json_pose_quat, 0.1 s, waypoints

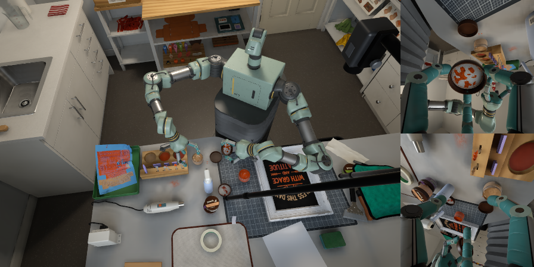R 532 -101 168, 0 43 -90, -98 -20 -9, 87, tips 0 -52 147, 44 25 147, -45 26 147. L 404 59 192, 0 -78 -62, 82 36 -44, 66, tips 0 42 144, 37 -20 145, -35 -20 145. Base. Camera 945 308 1280, -43 -33 -84, -52 85 -7
{"right": {"position": [0.532, -0.101, 0.168], "rotation": [0.172, -0.762, 0.608, 0.139], "gripper": 0.087, "thumb": [0.000, -0.052, 0.147], "index": [0.044, 0.025, 0.147], "middle": [-0.045, 0.026, 0.147]}, "left": {"position": [0.404, 0.059, 0.192], "rotation": [0.203, 0.418, 0.798, -0.384], "gripper": 0.066, "thumb": [0.000, 0.042, 0.144], "index": [0.037, -0.020, 0.145], "middle": [-0.035, -0.020, 0.145]}, "base": [0.000, 0.000, 0.000]}

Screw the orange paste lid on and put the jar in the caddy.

{"right": {"position": [0.509, -0.080, 0.184], "rotation": [0.313, -0.742, 0.545, 0.232], "gripper": 0.091, "thumb": [0.000, -0.053, 0.147], "index": [0.046, 0.027, 0.147], "middle": [-0.047, 0.027, 0.146]}, "left": {"position": [0.433, 0.038, 0.232], "rotation": [0.289, 0.407, 0.708, -0.500], "gripper": 0.052, "thumb": [0.000, 0.024, 0.139], "index": [0.016, -0.005, 0.139], "middle": [-0.016, -0.008, 0.139]}}
